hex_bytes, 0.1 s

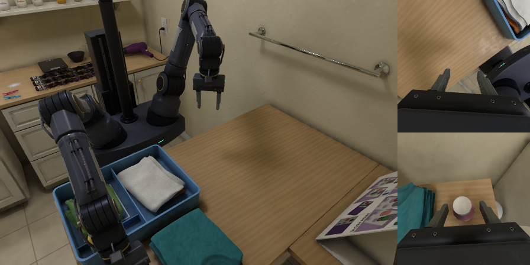R -139 667 230, 38 77 -51, -80 0 -60, 70. L 36 510 838, 0 100 0, -99 0 15, 60. Base. Camera 733, 0 61 79, 100 0 0

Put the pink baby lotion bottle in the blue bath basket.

7E97FF82F8008008005D0800800800800800800736800800800
